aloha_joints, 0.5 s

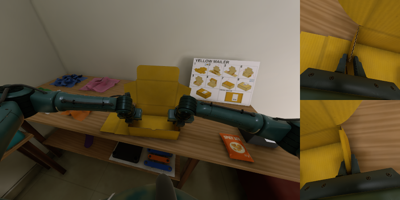R joints 74 32 -84 108 53 -84 75, 498 -89 34, 42 2 -91, 1 -100 -2, 9. L joints 89 41 -103 114 53 -72 83, 499 145 33, 50 2 -87, 2 -100 -1, 22. Torso joints 294. Base. Camera 116 10 457, 80 9 -59, 11 -99 0
[1.556, 0.713, -1.806, 1.995, 0.926, -1.262, 1.456, 0.20, 1.293, 0.562, -1.459, 1.888, 0.917, -1.473, 1.310, 0.08, 0.294, 0.000, 0.000, 0.000]

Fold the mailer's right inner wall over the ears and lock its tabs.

[1.554, 0.710, -1.806, 1.985, 0.929, -1.258, 1.450, 0.20, 1.247, 0.552, -1.487, 1.855, 0.864, -1.435, 1.310, 0.06, 0.294, 0.000, 0.000, 0.000]
